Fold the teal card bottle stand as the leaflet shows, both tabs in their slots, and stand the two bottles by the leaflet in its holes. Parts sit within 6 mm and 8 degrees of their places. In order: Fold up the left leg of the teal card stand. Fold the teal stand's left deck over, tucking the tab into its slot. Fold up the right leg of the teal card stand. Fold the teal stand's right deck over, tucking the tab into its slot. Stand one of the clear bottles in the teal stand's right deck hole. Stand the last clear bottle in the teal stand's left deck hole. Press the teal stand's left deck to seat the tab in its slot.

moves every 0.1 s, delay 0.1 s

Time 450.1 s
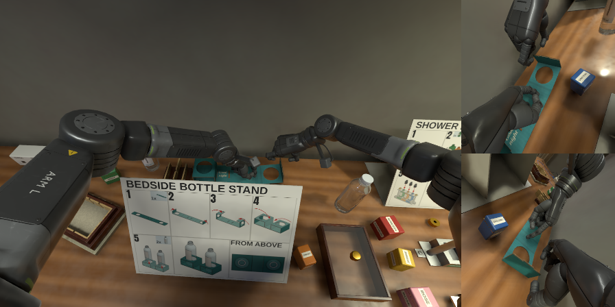C550 R549653366501598520400500509029t516516607i516577607m506543574r490540566l479539560e604578294 L512661348500595469442475423000t533422595i528393623m505460564r490462559l478463555e437570311

R514488487487516503500 L484472499500503499500i501497499
R514490487487516503500 L480471499499505498500
R514492489487516503500 L476472500499506498500
R514493489488517503500 L473475500500507498500
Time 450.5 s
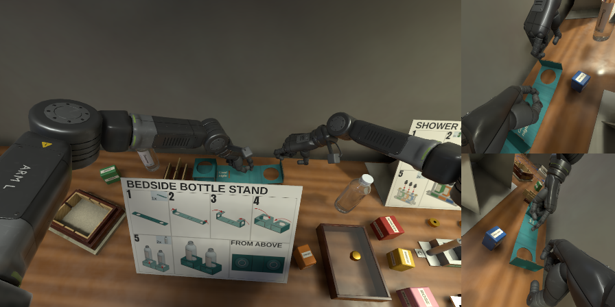C550 R555649361499600504405498530029t516516607i516577607m506543574r490540566l479539560e610574290 L506650349500595469438476426000t533422595i529391622m505460564r490462559l478463555e430564311

R513494490488517503500e509491495 L470481499500507498500
R514496489487516502500 L466489499500508498500
R513497490487516503500 L464496499499508497500e473503491
R513498490487516503500 L462499500499508497500
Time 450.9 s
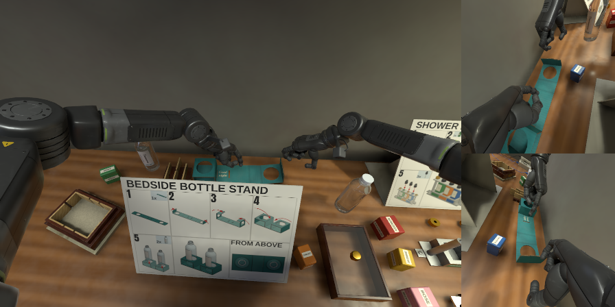C550 R560647357494599487414502550029t516516607i516577607m506543574r490540566l479539560e614571288 L495644349499595470430478432000t533422595i529391622m505460564r490462559l478463555e418561309

R512499490488517503500 L463500500500508497500
R512500490487517502500 L464501500500509497500
R511501491488516502500 L467502499500508498500
R510503493488516503500 L470503500500507498500
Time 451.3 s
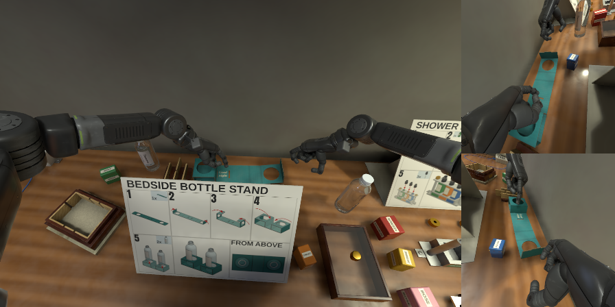C550 R565647353486595473427508568029t516516607i516577607m506543574r490540566l479539560e617570285 L481644349500595469422480440000t533422595i529391622m505460564r490462559l478463555e408564304

R509505493488516503500 L474504500500506498500
R508506494487516503500 L474506500500506498500
R506504495490513502500 L479505500500505498500
R503502497
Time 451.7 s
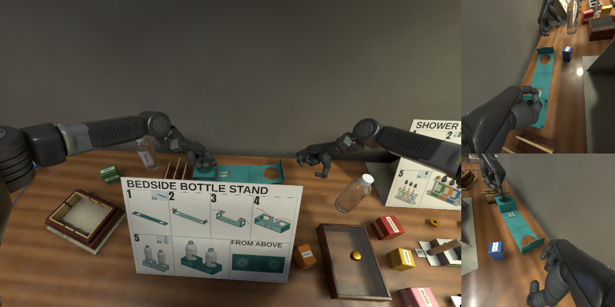C550 R568649350475589462442518579029t516516607i516577607m506543574r490540566l479539560e618570283 L471646350499595469417482447000t533422595i529391622m505460564r490462559l478463555e402568300

L496500499
R499499499500500500500
hold
R499499499
hold
R499499498
R499498498
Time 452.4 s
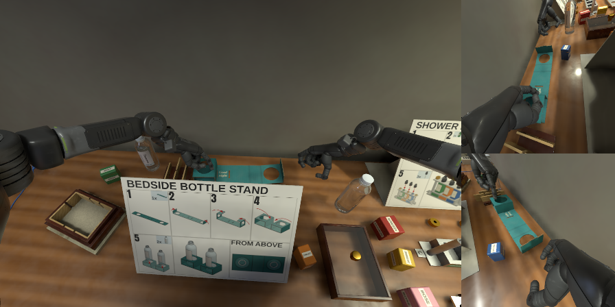C550 R569649350473588461445520581029t516516607i516577607m506543574r490540566l479539560e618570283 L469647350500595469416483448000t533422595i529391622m505460564r490462559l478463555e401569299

hold
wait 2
Ri500501501
Rt513507503i499508504m500500505r500500501
Rt538525502i501530507m498511531r500498514l500499506
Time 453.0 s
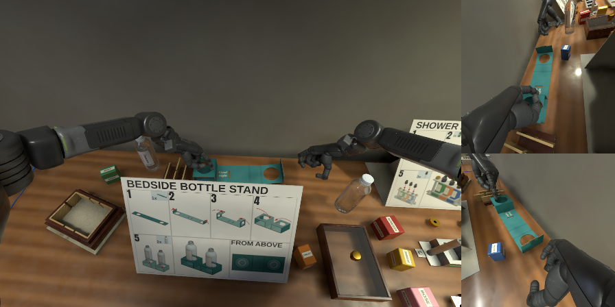C550 R568649349473588461445520581029t516517607i516578608m506543575r490540566l479539560e618570283 L469647350500595469416483448000t533422595i529391622m505460564r490462559l478463555e401569299

Rt550545491i504548501m497554550r496523546l497506527
Rt539560475i507549490m498597528r493575547l487541543
Rt509561467i508531487m500596493r493604512l478575523
Rt488545474i507513490r496579484l484574496
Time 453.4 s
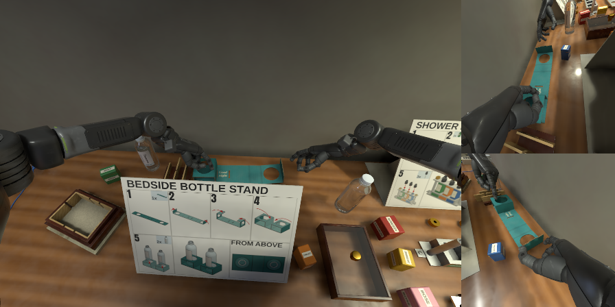C550 R568649350473588461445520581041t573569594i521632607m503618624r484587621l467559601e618570283 L469647350500595469416483448000t533422595i529391622m505460564r490462559l478463555e401569299

Rt484523486i504506494m501511492r500525487l494536488
Rt490506499i503501499m501492506r500501498l499510493
Rt494494510i502490509m500448522r502472516l501493505
Rt490485516i503482515m501405497r505423508l509457513
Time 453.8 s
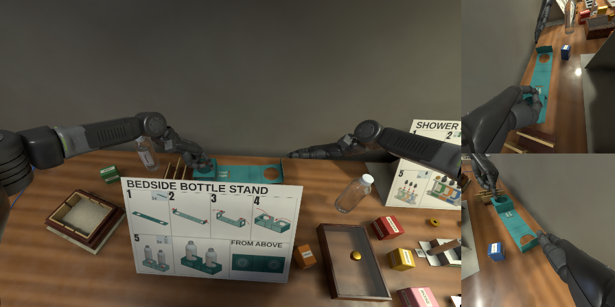C550 R568649350473588461445520581024t558602576i527640601m504642612r483636606l458617592e618570283 L469647350500595469416483448000t533422595i529391622m505460564r490462559l478463555e401569299

Rt482480516i502478516m501408456r507404468l518425491
Rt479484509i501484510m500447442r505433443l517434459
Rt486491503i500489505r502478449l516469452
Rt493497500i499492503l505496475
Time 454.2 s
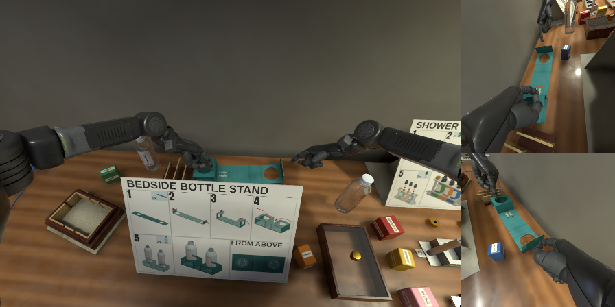C550 R568649349473588461445520581000t536582594i529616619m505540574r490536572l478538572e618570283 L469647350500595469416483448000t533422595i529391622m505460564r490462559l478463555e401569299

Rt499498500m500500493r500501494l499500491
R499502499t500498501r500500498l499501497 L500500498
R496517499500499500500i500499501r500501499l500501498 L499508496500499501500e502501501
R493533499499498500500l501500499 L499517493e503504501
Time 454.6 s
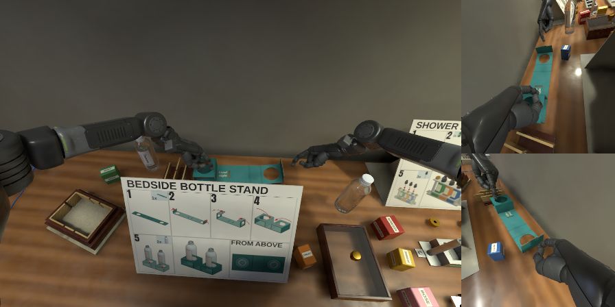C550 R568650350473588461445520581000t533579594i528610621m505540564r490537559l477537555e618570283 L469647350500595469416483448000t533422595i529391622m505460564r490462559l478463555e401569299

R491536499l501500499 L498520494500498501500
R491529499 L498517496500499500500
R491517499 L497511498
R490510498 L497509496i499499499
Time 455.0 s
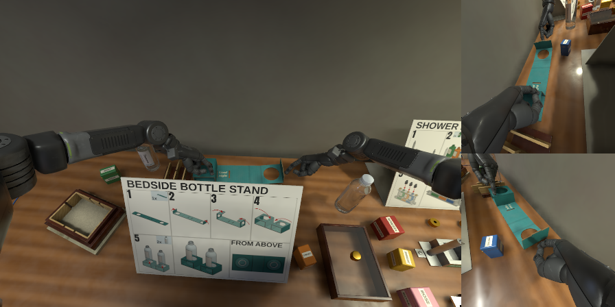C550 R565663349474587459443520580000t533578595i529610621m505540564r490538559l478538554e613578286 L469653349500595470417483447000t533422595i530391622m505460564r490462559l478463555e402571299

R489501498500503498500e498495505 Li498499499
R489496497499505496500 Li497500500
R489489496498508494500
R490485495497510493500 Li497501501
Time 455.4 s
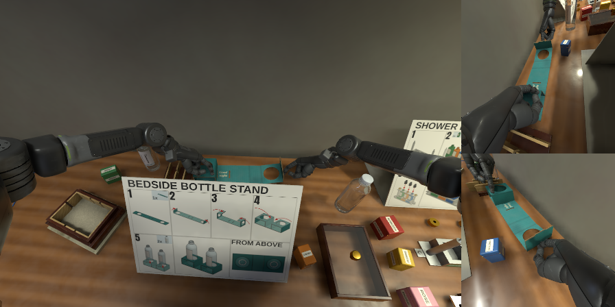C550 R562664349475588459447523582000t533578595i528610622m505540564r490538559l478538554e612577288 L469654349502596470417485446000t533422595i531389621m505460564r490462559l478463555e401572299

R489482495497511493500 L499507497i496501501
R489482496498511492500
R487483496497511491500i501501499
R485483497497511490500 Li496501501
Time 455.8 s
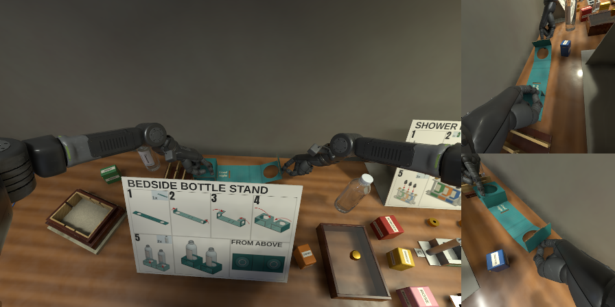C550 R558658348478589460463530588000t533578595i528609622m505540564r490538559l478538554e614568290 L469654349502596471417486446000t533422595i530390621m505460564r490462559l478463555e401573299

R483484496497512488500i502501499 Li495501501
R481486496497513487500i502501500
R480487496497514486500i502500500e483483517 Li495500500
R478489497497514485500i502500500e479488518 Li495501500
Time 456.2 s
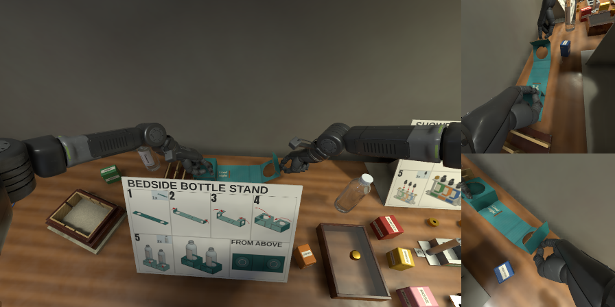C550 R552652346485590460483538591000t533578595i528610621m505540564r490538559l478538554e611558295 L469654349502596471417486447000t533422595i530390622m505460564r490462559l478463555e401573299

R474491496498514485500e473490521 L499507498
R469491496498514485500
R465494496499513486500 Li496501500
R462495497499511488500i502500500
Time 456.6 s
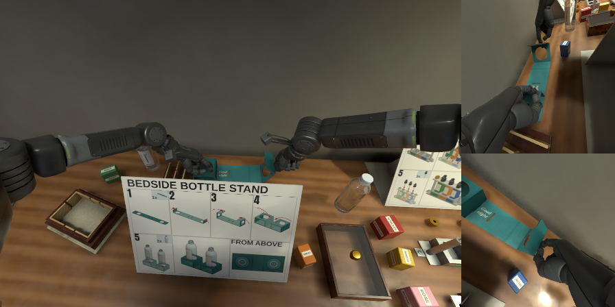C550 R543648345495591460508541591000t533578595i529610621m505540564r490538559l478538554e601553302 L469653349502596471417486447000t533422595i529390621m505460564r490462559l478463555e401572299

R461498499499508492500
R461501501499505496500
R463508501499500500500e466507513
R466514500500495503500i500500501 Li495502501
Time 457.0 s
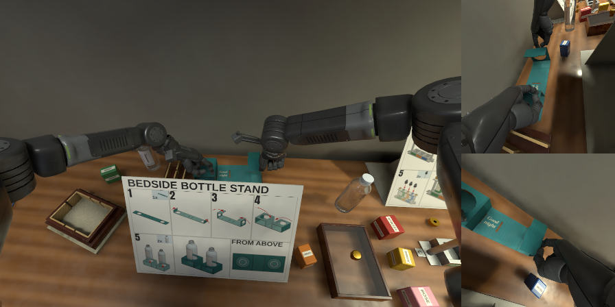C550 R529648345499591459521540589000t533578595i530610621m505540564r490538559l478538554e587553310 L469654349502596471416486447000t533422595i529389621m505460564r490462559l478463555e401573299

R473514501500489505500
R477510501500484507500
R478504501500481509500 Li495502501
R478502501500481509500i500498500
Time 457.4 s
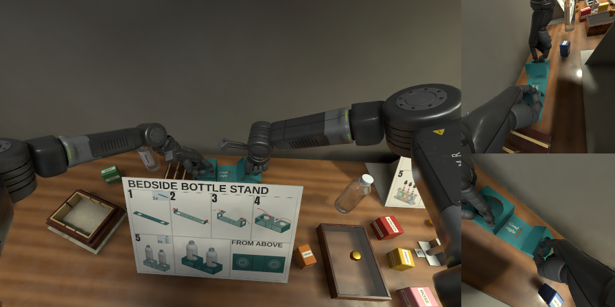C550 R518653345500591459505541591000t533578595i529612621m505540564r490538559l478538554e579558312 L469654349502596471416486447000t533422595i529390621m505460564r490462559l478463555e401573299

R480504501500485507500
R485507500500490504500i501498500 Li495502501
R491505499
R497502500501498501500
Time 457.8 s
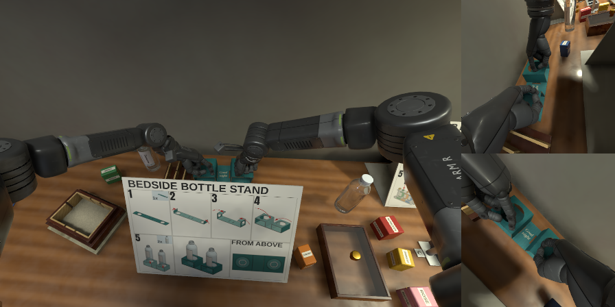C550 R511655346500591459485541590000t533578595i528611621m505540564r490538559l478538554e577562313 L469654349502596471416486447000t533422595i529390621m505460564r490462559l478463555e401573299

hold
Ri501498501
hold
Li494502502
hold
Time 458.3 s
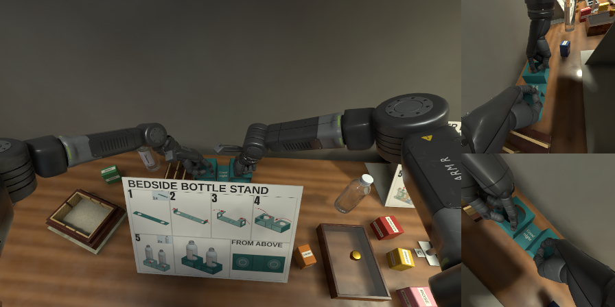C550 R511655346500591460484540590000t533578595i529610621m505540564r490538559l478538554e577562313 L469654349502596471416486447000t533422595i529390621m505460564r490462559l478463555e401573299

R501500500
R502500500
Li495501500
hold
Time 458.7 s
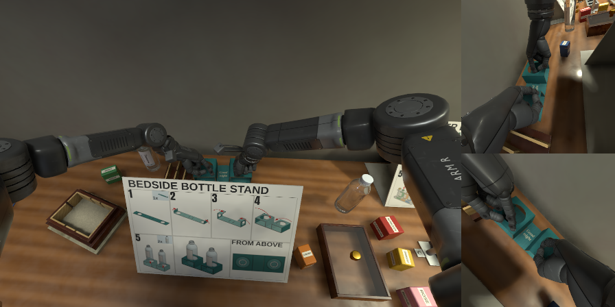C550 R511655346500591460484540590000t533578595i529609622m505540564r490538559l478538554e577563313 L469654349502596471416486447000t533422595i529390622m505460564r490462559l478463555e401573299

Ri500501500 Li495500500
hold
R501498500i499501499 Li495500500
R501497500 Li495501500
R502496500
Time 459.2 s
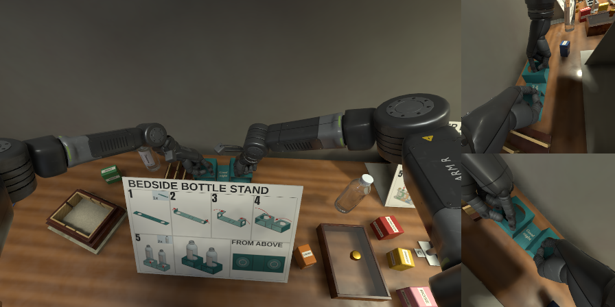C550 R511655346500591460484540590000t533578595i529610622m505540564r490538559l478538554e578562313 L469654349502596471416486447000t533422595i529390622m505460564r490462559l478463555e401573299

Li495500499
Li494501500
Ri500499500 Li494502500
hold
